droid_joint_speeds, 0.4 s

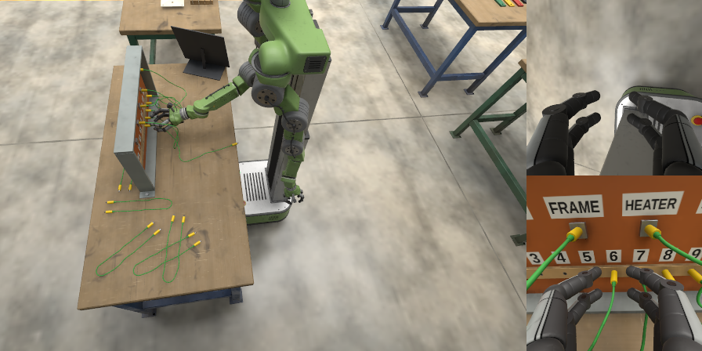R joints -25 -31 50 58 96 27 -13, 587 -65 948, 96 2 -28, 2 -100 -1, 34, tips 18 -25 147, 18 25 146, -18 27 147, -18 -27 147. L joints -17 -43 24 20 0 -21 -153, -147 275 571, -27 11 -96, 96 1 -27, 40, tips 18 28 147, 18 -28 147, -18 -28 147, -18 28 147. Torso joints 824. Base. Camera 267 940 2112, -14 -48 -87, -99 14 8

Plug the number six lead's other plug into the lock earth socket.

[-0.12, -0.31, 0.12, 0.22, 0.00, 0.15, -0.05, 0.73, 0.000, 0.000, 0.000, 0.000, 0.000, 0.000, 0.000, 0.000, 0.000, 0.000, 0.002, 0.000, 0.00, 0.00, 0.00, 0.00, 0.01, 0.00, 0.00, 0.68, 0.000, 0.000, 0.000, 0.000, 0.000, 0.000, 0.000, 0.000, 0.000, 0.000, 0.000, 0.000, 0.000, 0.000, 0.000, 0.000]
